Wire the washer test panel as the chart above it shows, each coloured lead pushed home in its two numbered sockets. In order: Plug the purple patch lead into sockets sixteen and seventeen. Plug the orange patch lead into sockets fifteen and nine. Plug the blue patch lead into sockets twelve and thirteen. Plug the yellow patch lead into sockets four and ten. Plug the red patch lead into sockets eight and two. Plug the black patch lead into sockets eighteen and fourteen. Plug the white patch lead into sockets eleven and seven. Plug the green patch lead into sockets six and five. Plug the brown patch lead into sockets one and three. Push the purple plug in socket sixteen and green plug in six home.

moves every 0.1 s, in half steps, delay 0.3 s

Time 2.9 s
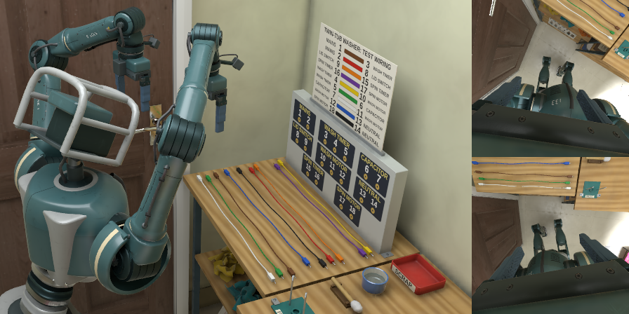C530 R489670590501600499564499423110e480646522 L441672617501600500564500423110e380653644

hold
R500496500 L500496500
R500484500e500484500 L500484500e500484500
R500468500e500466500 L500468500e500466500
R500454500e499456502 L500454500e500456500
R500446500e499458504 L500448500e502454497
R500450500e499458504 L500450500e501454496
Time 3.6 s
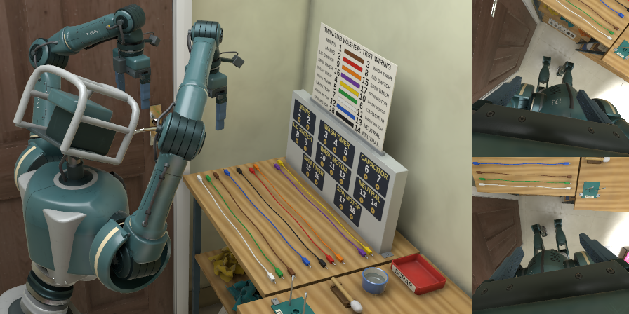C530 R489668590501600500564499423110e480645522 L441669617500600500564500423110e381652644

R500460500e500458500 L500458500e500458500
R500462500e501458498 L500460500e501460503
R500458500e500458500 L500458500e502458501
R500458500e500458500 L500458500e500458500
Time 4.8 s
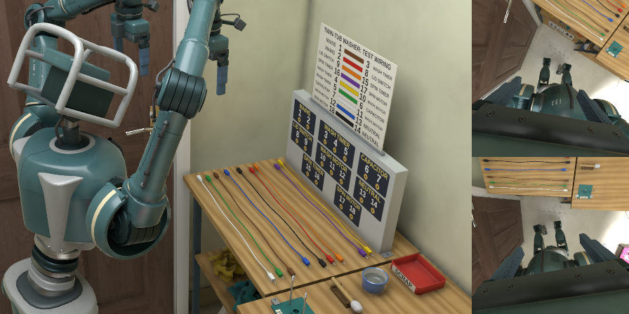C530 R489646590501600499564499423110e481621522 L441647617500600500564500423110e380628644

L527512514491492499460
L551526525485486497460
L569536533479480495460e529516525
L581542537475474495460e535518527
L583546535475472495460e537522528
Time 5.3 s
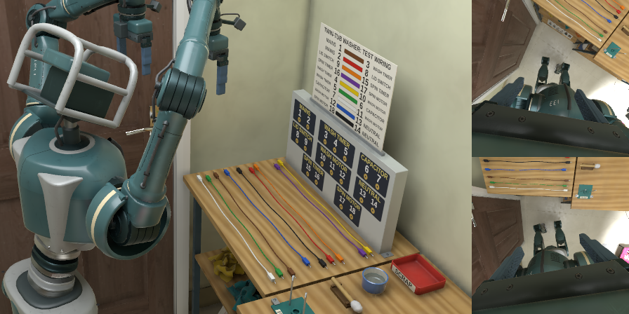C530 R489645590501600500564499423110e480621522 L444648618501600497566497425096e382629645

L583552531475472495460e536526529
L581552527477472494460e534528528
L579552523479472492466e531528526
L577554519477472491500e527528524
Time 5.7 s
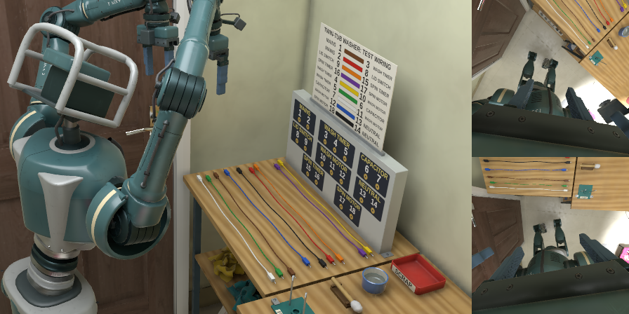C530 R489645590501600499564499423110e480621522 L460657626506598480578483440060e389633651

L574552512477472491500e524526522
L572550509477470491500
L568546503480470491500
L567542498478472490500
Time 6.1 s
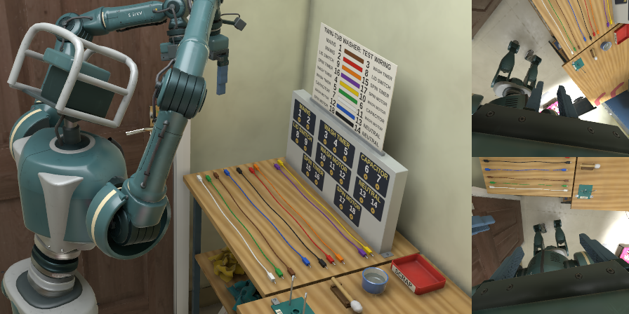C530 R489645590501600500564499423110e480621522 L477668631517592465587470461024e397639657

L565536494478472490500
L561532489478472490500
L556524485476472488500e509514508
L554518482476472488500
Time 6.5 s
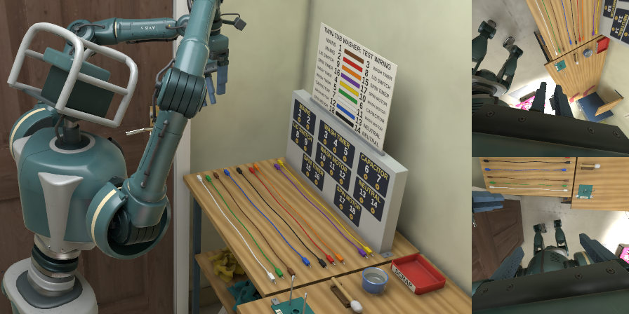C530 R489645590501600500564499423110e480621522 L493679632531584455591460487017e402645661

L549512478477474487500
L546508476476474486500
L542502478475474487500
L540498477474474489500
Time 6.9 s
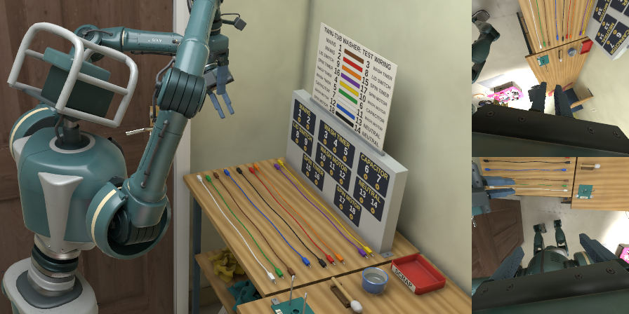C530 R489645590501600499564499423110e480621522 L506684629547572450587453514017e405649663

L536498476474476489500
L534496480474478489500
L533496481472478488500
L530496482472478488500
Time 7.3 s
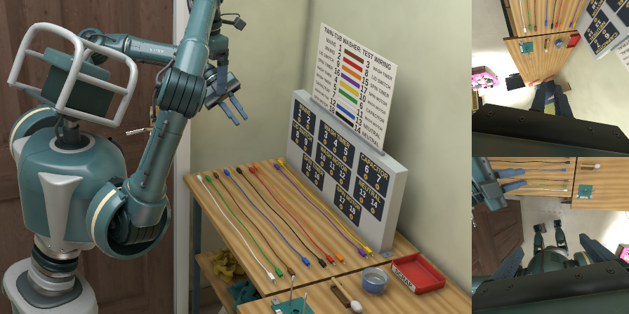C530 R489645590501600499564499423110e480621522 L515685624563558448577451540017e406652665

L526496484471478489500
L523496484470478491500
L522496486470480491500
L522496486470480491500
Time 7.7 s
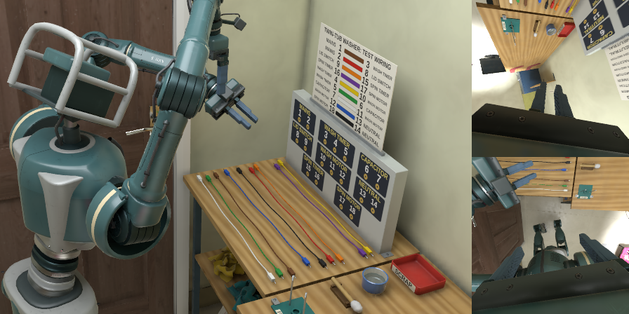C530 R489645590501600499564499423110e481621522 L522684619576541449565455561017e408654666

L518496488470480491500
L515496489470482491500
L513496492468484490500
L512496494467484492500
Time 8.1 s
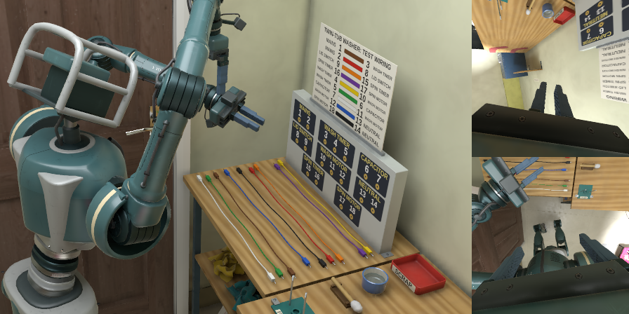C530 R489645590501600499564499423110e480621522 L527684616586525455551468580017e411658667

L508494496467484492500
L506494495467484492500e516552511
L506494499467484492500
L504494501467486492500
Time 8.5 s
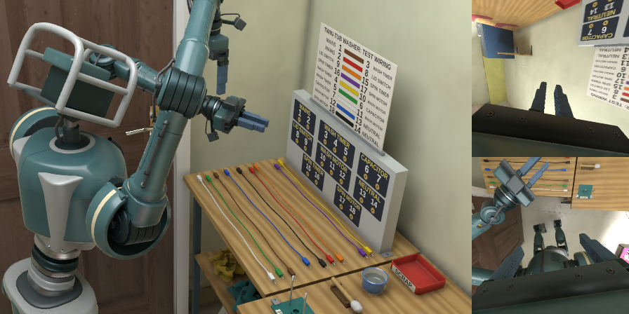C530 R489645590501600499564499423110e480621522 L530683614592509462539486591017e414665669

L504494501465486490500
L503496502466486489500
L503494502468486490500
L502494504466488489500
